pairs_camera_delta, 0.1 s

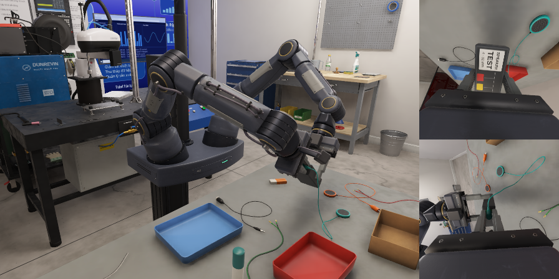R 259 74 784, 51 42 75, -43 88 -20, 13. L 293 100 856, -42 88 -19, 75 22 -62, 60. Base. Camera 503, 0 -94 -33

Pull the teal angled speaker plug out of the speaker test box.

R: position x=-2 y=-2 z=-3 rotation rx=-0.1 ry=+0.0 rz=+0.0 grip=-12 | L: position x=+0 y=+0 z=+0 grip=-10 | base forward=+0 left=+0 turn_left=+0.0
